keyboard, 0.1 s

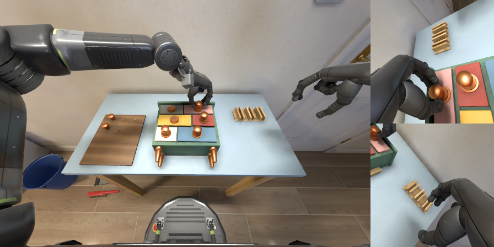R 343 241 248, 0 100 0, -33 0 94, 55, tips 15 12 125, 24 81 125, 6 82 125, -10 40 66, -22 39 59. L 53 334 354, 0 100 0, -93 0 -37, 30, tips 15 -24 125, 24 -69 126, 7 -69 125, -10 -40 64, -22 -40 58. Base. Head 0 46. Camera 470, 0 80 60, 100 0 0

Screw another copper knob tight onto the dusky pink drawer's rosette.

L> s1 q8
